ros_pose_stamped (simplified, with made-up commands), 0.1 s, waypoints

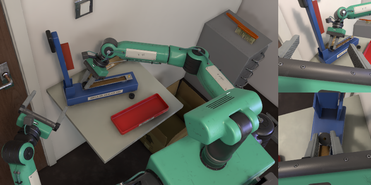R 683 103 94, -4 58 -81, 100 8 0, 26. L 527 315 293, 67 -74 -7, -72 -62 -30, 110. Base. Camera -93 466 1216, 45 -40 -80, -53 -84 12
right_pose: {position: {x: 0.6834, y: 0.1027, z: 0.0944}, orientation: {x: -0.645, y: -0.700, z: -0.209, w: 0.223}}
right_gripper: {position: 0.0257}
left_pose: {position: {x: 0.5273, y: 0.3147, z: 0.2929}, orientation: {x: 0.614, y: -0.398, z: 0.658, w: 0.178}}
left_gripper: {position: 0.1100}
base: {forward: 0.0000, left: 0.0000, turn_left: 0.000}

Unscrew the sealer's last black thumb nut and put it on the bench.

right_pose: {position: {x: 0.6842, y: 0.1027, z: 0.0937}, orientation: {x: -0.511, y: -0.804, z: -0.164, w: 0.258}}
right_gripper: {position: 0.0161}
left_pose: {position: {x: 0.5275, y: 0.3143, z: 0.2929}, orientation: {x: 0.614, y: -0.399, z: 0.658, w: 0.178}}
base: {forward: 0.0001, left: -0.0001, turn_left: -0.001}
